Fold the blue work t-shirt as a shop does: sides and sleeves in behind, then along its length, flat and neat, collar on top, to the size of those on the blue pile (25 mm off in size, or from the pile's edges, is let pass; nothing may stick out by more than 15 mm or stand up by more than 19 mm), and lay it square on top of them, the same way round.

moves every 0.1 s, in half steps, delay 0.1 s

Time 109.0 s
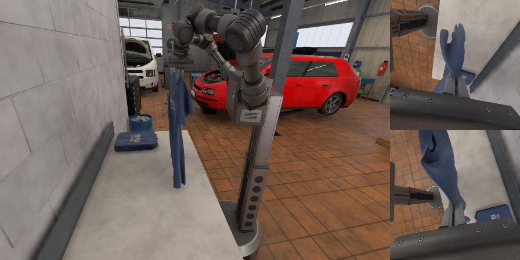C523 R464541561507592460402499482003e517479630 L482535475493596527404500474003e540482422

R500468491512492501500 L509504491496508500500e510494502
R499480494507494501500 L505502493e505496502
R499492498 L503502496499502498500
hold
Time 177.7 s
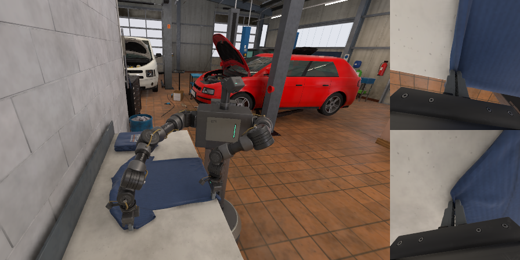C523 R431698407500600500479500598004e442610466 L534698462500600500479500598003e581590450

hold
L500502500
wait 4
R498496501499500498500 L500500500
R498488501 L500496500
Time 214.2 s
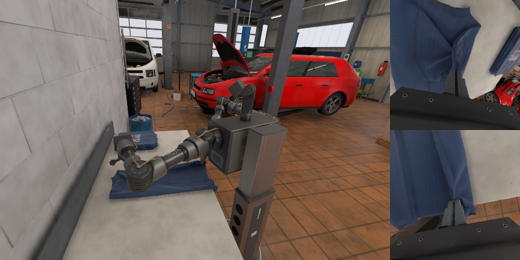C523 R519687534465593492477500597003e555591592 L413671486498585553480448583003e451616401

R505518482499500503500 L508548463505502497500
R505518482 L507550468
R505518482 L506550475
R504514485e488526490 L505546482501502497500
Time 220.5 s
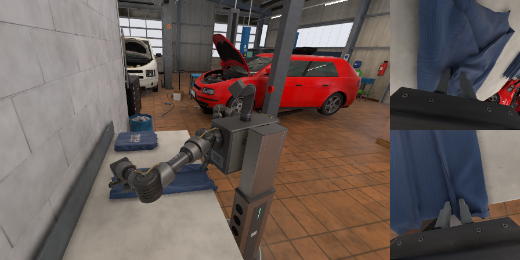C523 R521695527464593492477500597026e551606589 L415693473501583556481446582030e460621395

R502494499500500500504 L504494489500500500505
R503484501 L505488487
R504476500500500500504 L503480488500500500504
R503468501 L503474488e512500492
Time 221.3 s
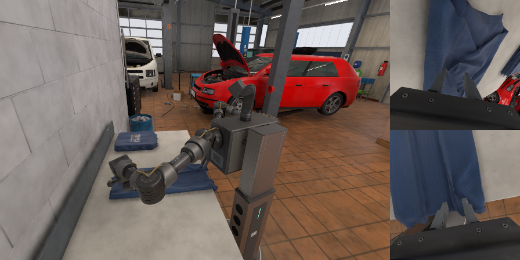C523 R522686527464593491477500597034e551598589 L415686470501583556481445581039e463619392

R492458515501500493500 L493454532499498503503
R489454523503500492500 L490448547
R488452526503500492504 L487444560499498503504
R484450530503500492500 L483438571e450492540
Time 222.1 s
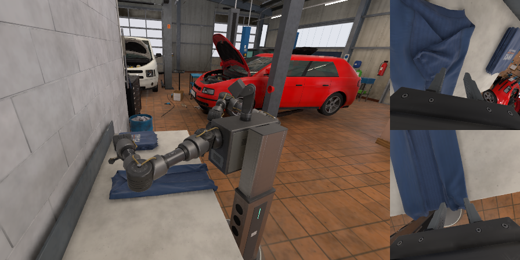C523 R517668536474596494477500597042e558582593 L410664490497584555481446582043e448613404

R492478515501500497503 L493474535
L497486517
hold
hold
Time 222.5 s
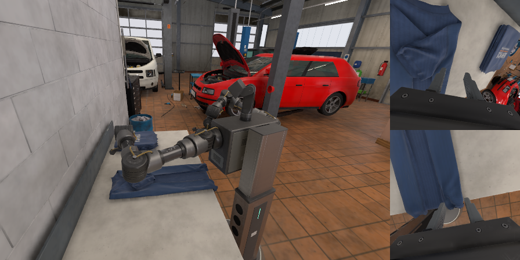C523 R515663539476597494477500597045e561578594 L409658499496584555481446582043e443610410

hold
hold
hold
B504500500
B515500500
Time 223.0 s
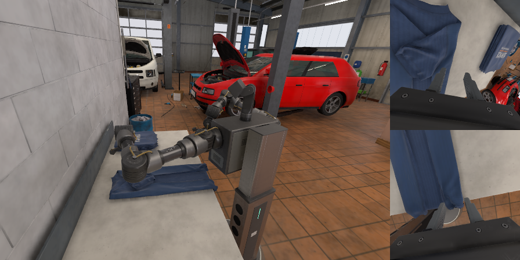C523 R515663539476597494477500597045e560578594 L409658499496583555481445582043e442610410

B530500500
B544500500
B554500500
B558500500
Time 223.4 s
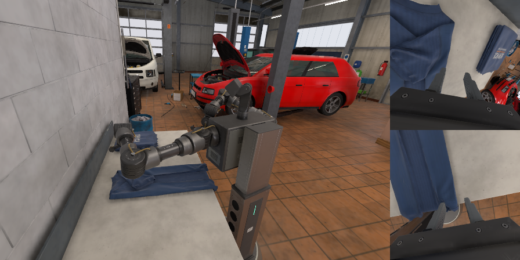C523 R510662548476597495477500597045e555578603 L404657508496583555481445581043e437610419

B556500500
B548500500
B537500500
B522500500
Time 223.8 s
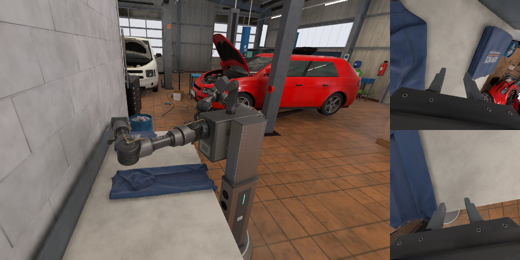C523 R497663571476597494477500597045e542578626 L391658531496584555481446582043e424610442

B507500502
B500500508
B499500517
B500500528
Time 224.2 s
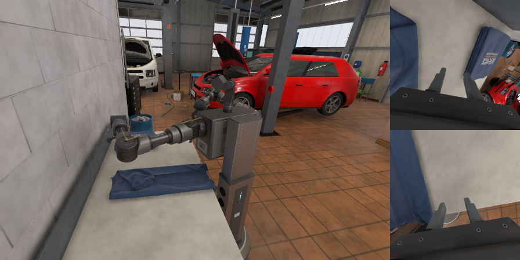C523 R495663573476597494476500597045e539578627 L389658531495583555480445581043e425610441

L496502502 B500500537
L497502499500498500500 B500500546
R501498497 B500500554
R502498495 B500500562
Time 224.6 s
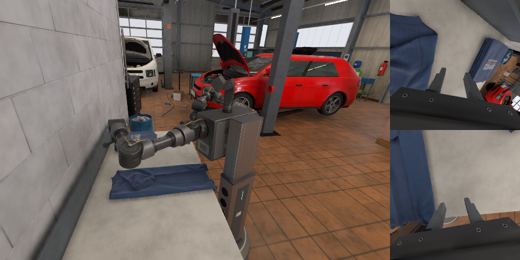C523 R490663567477597492467500594045e530578625 L389658515490584554472446579043e433610429

L503498496 B500500568
B500500574
B500500578
B500500580
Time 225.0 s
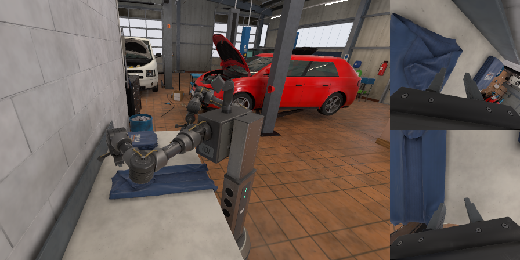C523 R482663549479597487446500584045e505578614 L395658476478583550455445571043e460610400

L501498497 B500500583
B500500585
B500500584
B500500582
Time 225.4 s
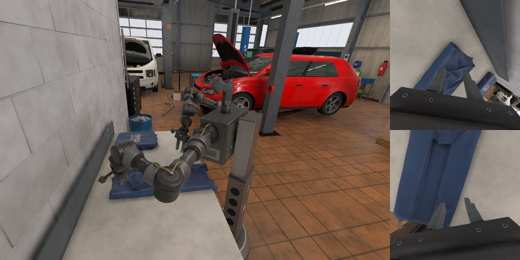C523 R478663529483597482428500569045e484578597 L411658437466583544439445558043e493610379

B500500580
B500500575
B500500571
B500500565
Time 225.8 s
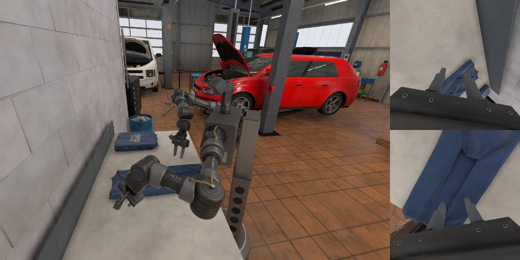C523 R478663510488597479414500551045e469578578 L434658405457583535428445542043e527610367

L499500503 B500500558
B500500551
B500500543
L499498503 B500500533
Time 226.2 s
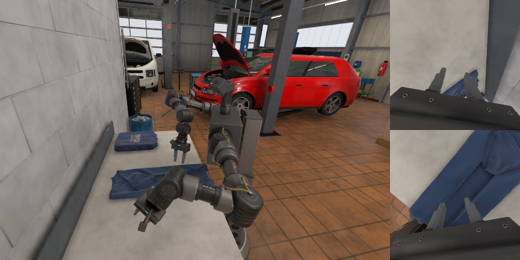C523 R481663496491597477407500536045e461578563 L455658385452583527422445530043e551610364

B500500523
R499500503 L497500504 B500500513
L497500504 B498500508
R499500503 B489500515
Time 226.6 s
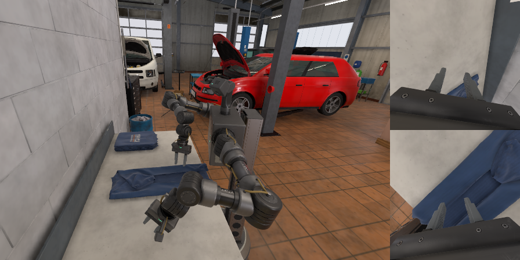C523 R483663491493597477405500530045e460578558 L463658380450583524420445525043e558610363

B476499533
L510498497 B464498550
L517496494 B457498559
R510496497 L514496497 B456498558
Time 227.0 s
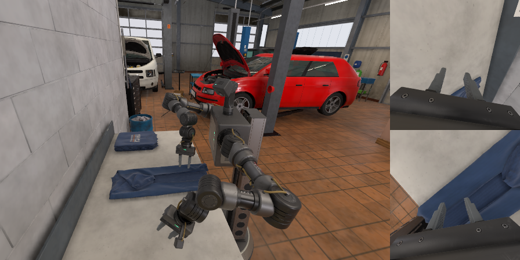C523 R497663484496597476402501520045e469578546 L490658370449584519418446516043e592610365

B462498551
B473499538
L490500503 B488500516
R490502503 L486502503499502498500
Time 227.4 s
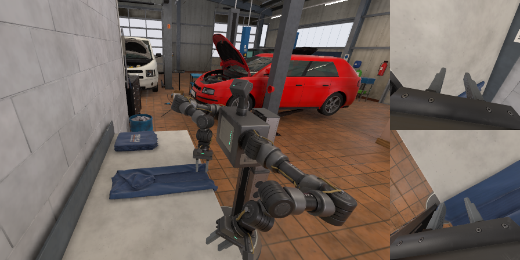C523 R518662476498597476400499506045e479578535 L527657363446583512417445505043e622610370

hold
L494502501
hold
hold
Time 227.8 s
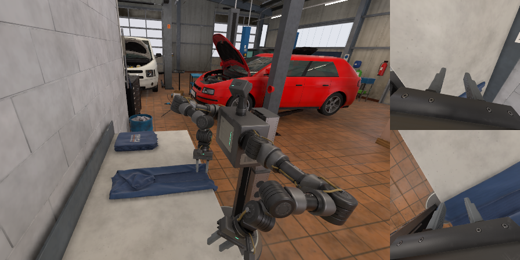C523 R517663476499597476400500507045e479578536 L524658363447584512416446506043e620610369

hold
hold
hold
hold
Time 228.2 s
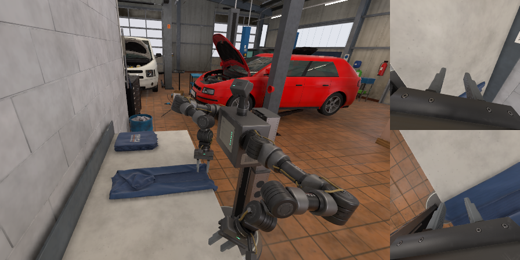C523 R517663476499597476400500507045e479578536 L525658363446584512416445506043e620610369

hold
hold
hold
Re499498498 Le503494501
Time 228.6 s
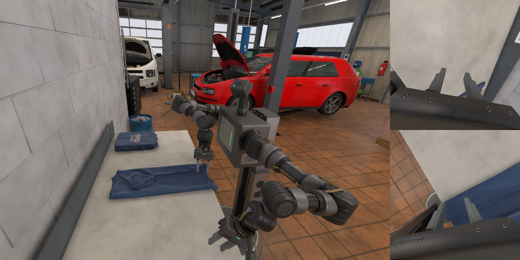C523 R517663476498597476400500507045e479578536 L525658363446584512416445506043e620610369

Re498498496 Le503488501
R501502502e497496495 Le503482501
Re497496495 L500502500e504480503
Re497496495 Le504478503
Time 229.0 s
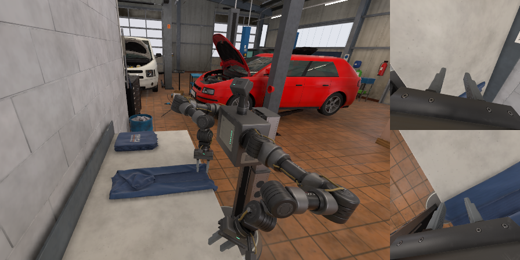C523 R517663476498597476400500507045e478578535 L525658363446584512416445506043e621607369

Re496494493 Le504474503
R500500500e496492493 Le504470503
Re496492493 Le503466501
Re496494493 Le503466501
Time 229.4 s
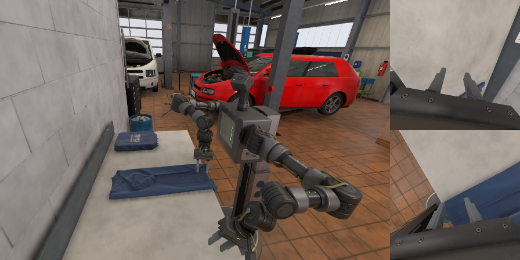C523 R517663476499597476400500506045e478576534 L524658363446583512417445506043e621602370

R500500500e496492493 Le503462501
Re496492493 Le500460500
Re496490493 Le500458500
Re498490492 Le497456499
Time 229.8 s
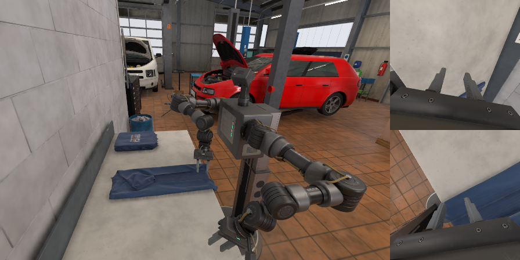C523 R517663476499597476400500507045e477574532 L525658363446584512416446506043e621592370

Re499492494 Le495454498
Re497492495 Le495460498
Re498492496 Le494458496
Re498492496 Le492460497
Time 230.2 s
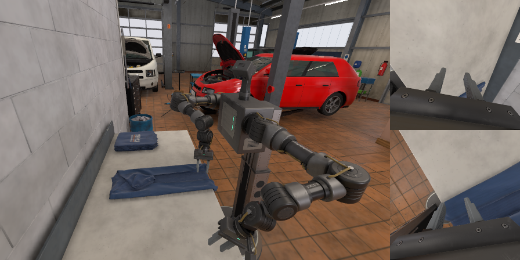C523 R517663476498597476400500506045e477573531 L525658363447584512416446506043e620586369

Re500492496 Le491458495
Re501492497 Le489462496
Re501494497 Le489464496
Re500494500 Le489466496
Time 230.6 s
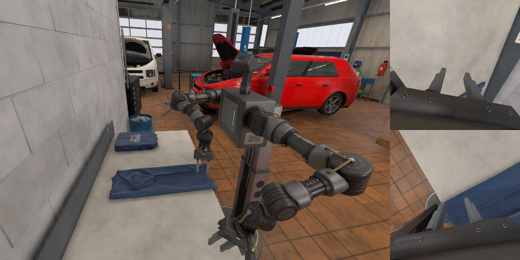C523 R517663476499597476400500507045e477571530 L525658363446584512416445506043e618576368

Re502492499 Le487462495
Re502490499 Le483458493
Re502492499 Le482460495
Re503492501 Le481462494
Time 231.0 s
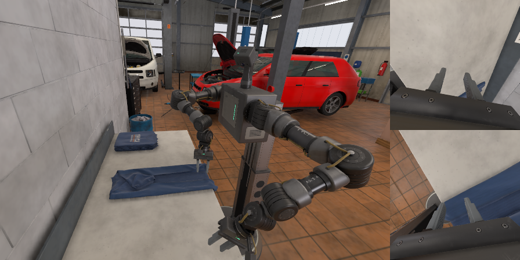C523 R517663476499597476400500507045e477569530 L525658363446584512416445506043e615568367

R500498500e503490501 Le476458492
Re503492501 Le477462494
R501498502e503494501 Le482472495
Re503494501 Le487478495
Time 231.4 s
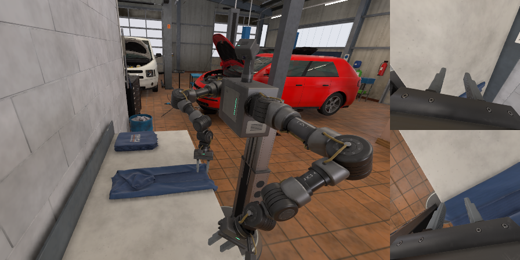C523 R517663476499597476400500506045e478568530 L525658363446584512416446506043e611562366

Re503494501 Le489482496
L501496502
Le495490498
hold
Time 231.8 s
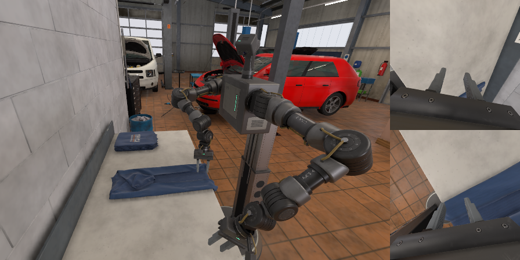C523 R517663476499597476400500507045e478567530 L525658363446583512417445506043e608558365

hold
L500500500
hold
hold
hold
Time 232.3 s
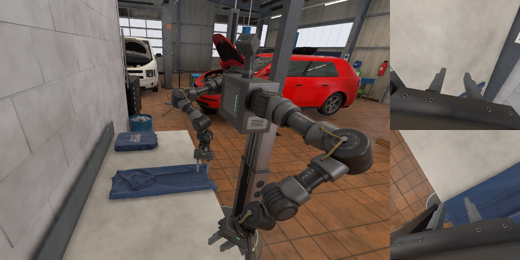C523 R517663476499597476400500507045e478567530 L525658363446583512416445506043e608557365

R497500508500504500500e495508509 L501498506
R495500516499508498500e490516520 L500500513502498499503
R491502531499516494500 L500502522505496496500
R485504543498522492500 L501504533506496495500e488492493
R483506555500530491500 L501504544508496494500
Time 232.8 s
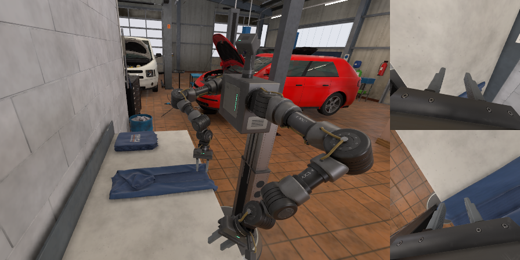C523 R516663480499597475401503514045e475570537 L525658366448584513415447504046e607557365

R482506562499534489503 L502508550509494491500
R482506564499534489500 L500506551509494491500
R483506562499534489500 L504508554511494490500
R485508561499536489500 L506508553512494492500
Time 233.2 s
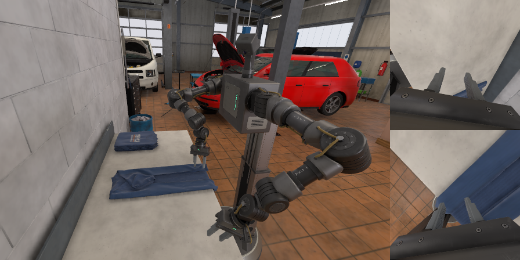C523 R512664493500597475407509536048e469573549 L525660375452586516413452497046e604557364

R488508562499536489500 L505508551512494492503
R490508561499534489500 L504508554510494493500
R491508558499534489500 L504510554509494491500
R492508557499536489500 L505510555509494491500
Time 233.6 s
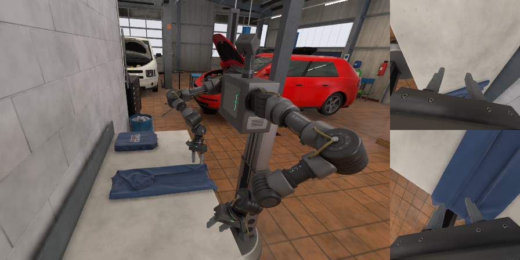C523 R510666505501597474420517558048e466576564 L526662386456587521410457490049e601557363

R494508556499536489503 L504510554510494493500
R495508554499534489500 L505510555512494492500
R495508554499534489500e496512569 L505510555510494493500
R499508552494534492500e500516573 L502508555506496499503
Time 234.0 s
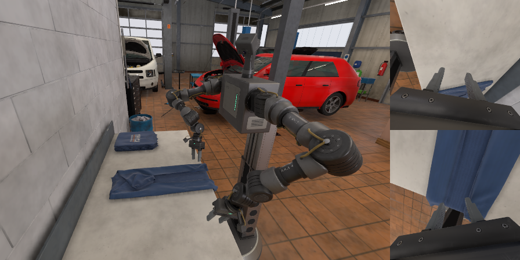C523 R508668516502596473439523576051e465579577 L527664397460588525409463483049e596558363

R498508555489534496500 L503510556502498508504
R500508554485534501500 L506510557498500514500
R500508555484534503504 L506510557497500517505
R503508556485532505500 L507510559497500517500e491530504
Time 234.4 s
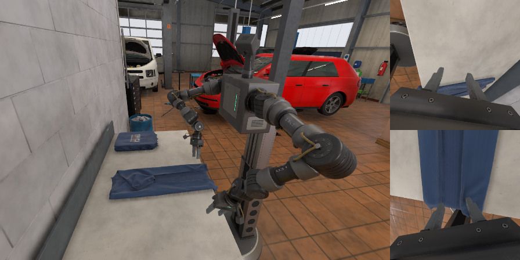C523 R508669527496594465459530586055e468586598 L528666409454585525411458481055e592562362

R505506555484532503500 L508510558495500518500e487538504
R507506555484532503500 L512512561495500518500e480544505
R507508555482534504503 L512512561496500520503e478556509
R506508553482534504500 L511510559496500520500
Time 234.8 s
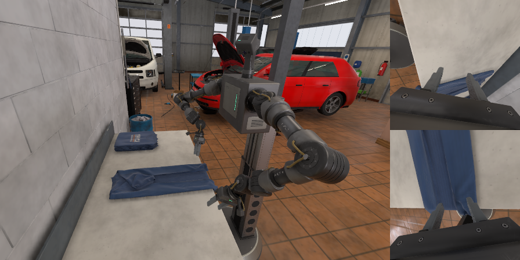C523 R509671538486589458478539590058e484598627 L529668420445580523417448483058e589570363

R504508554484534503500 L515512562496500520500
R505504547483532506500 L513512558495500518500
R504506540483532506503 L514514556497498517503
R504510536483534506500 L514514556498498519500
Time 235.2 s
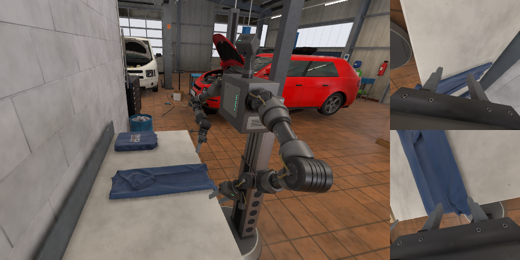C523 R511673548473584453499549587061e515608649 L532671433435573521424437485061e585586368

R502510528483534506500 L514514556496500520500
R507512519483534506500e589538505 L514514556495500518500
R509510509481532507504e579540493 L514514556495500518503e530584552
R512510501477528511500e573536491 L517514556494498521500e551580558
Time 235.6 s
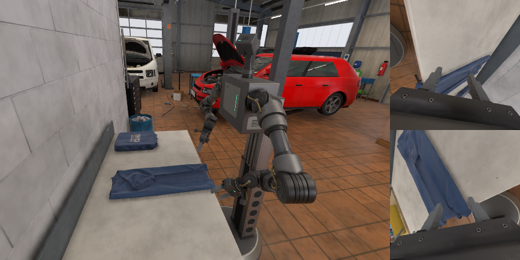C523 R512675554460578452517558580065e533614652 L535674444427565520432428486064e587604377

R516510497474524515500 L519512553495498522500e563572560
R524510495470520517500 L524512553496500524500e567562563
R530510494470518517503 L526512552494500525504e568554562
R534510497469518515500 L526512554494500525500e570548566
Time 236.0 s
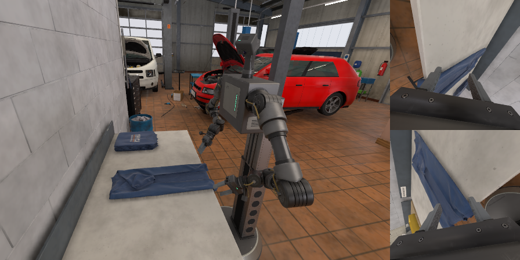C523 R516677554445564446522573564068e546619651 L539677455417553517445418488068e600617390

R538512497469520515500 L528512553495500522500e569540569
R541514498471520514500 L528514553495500522500e569534569
R544514499471520514504 L528516553495500522504e567530574
R542518499472518516500 L527520551496500524500e562528577
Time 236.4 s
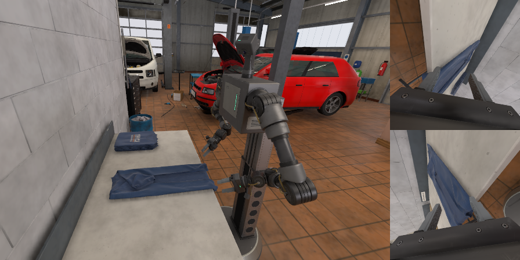C523 R524679553432546443522587545072e558624646 L544679466409540515459409491072e614625404

R540520500472518516500 L526522552496500524500e549526578
R538524499471518514500e576528450 L521524552495500522500e543526584
R535528498471518514505e587526442 L517528552495500522505e532528589
R531540491473514518500e591528426 L511542550494500525500e522534600
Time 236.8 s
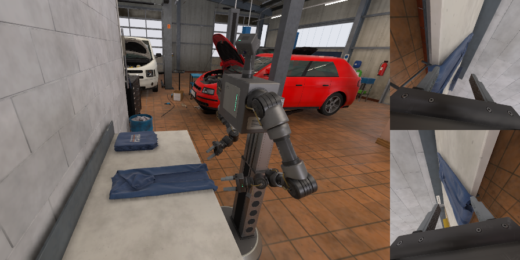C523 R532684554421527445517596523077e573629636 L549684477404524514475403494076e624630421

R527552482474508519503e587532404 L506552548494500528500e514536620
R522562472478504520500e577536380 L504562545494500528500e506534640
R519564466481502516500e566532363 L503564538494500523500e498526646
R513544476 L504544522e500512600
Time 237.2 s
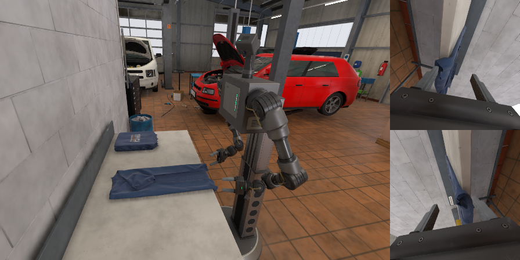C523 R537694549416506446504600505080e589636613 L551695486401506514494400498077e625637448

L504520509499500503503e508498543
R500506500500500500500 L502506499e512494507
R500510496497500504500 L497510504499500503500e502500521
R502516490495500504500 L500516509498500505500
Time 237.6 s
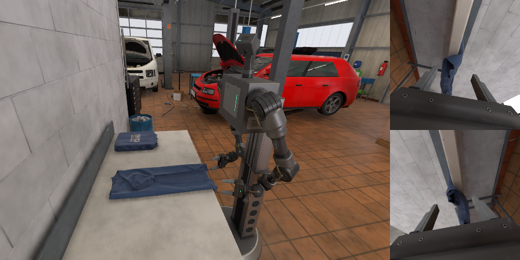C523 R538699547416503446502600502080e591637608 L551699488401502513497400499080e626637454

R503514492 L500514509
hold
hold
hold
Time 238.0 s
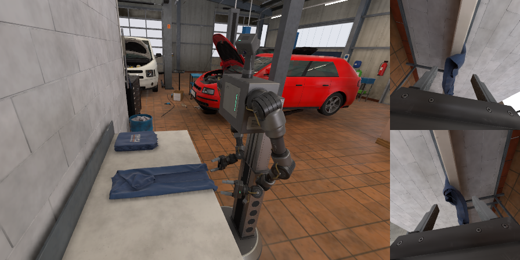C523 R539701546416500446500600500080e592638600 L551701489401500513500400500080e624638460

R496498497 L496500500
R493496495 L487500502
R486496489 L473500504e496504491
R480494487 L462500503e493504490
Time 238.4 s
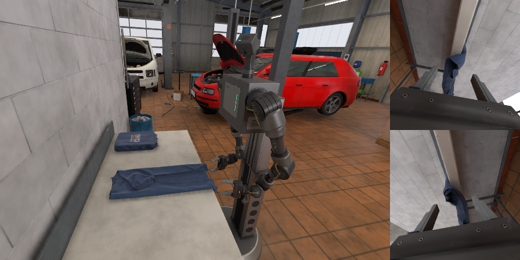C523 R537700545415500447500600500080e591638601 L549701490401500513500400500080e624638459

R477494485500502500500 L453500503e489506487
R474494484 L450500502500502500500e481508489
R471496481 L449498500
R470496484 L454498496
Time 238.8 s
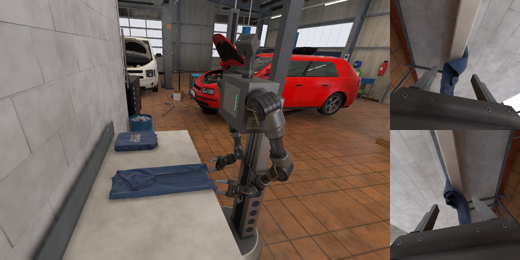C523 R533699542415500447500600500080e589639602 L540701490401500514500400500080e622639458

R474498488 L464496495
R480498490 L479494499
R486498494 L494488501
R491496495500500500497 L504484503500500500497
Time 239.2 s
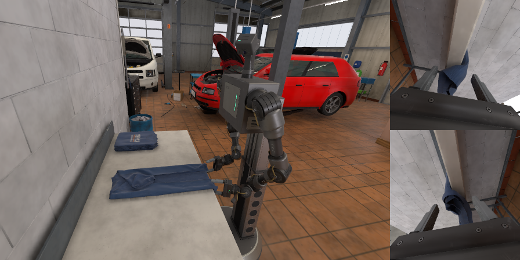C523 R528699540415500447500600500080e585640603 L533700490401500514500400500080e618640455

R495496498 L512486501
R497496499 L516490501
R498496501 L517494503
R498494501500500500492 L516496505500500500492
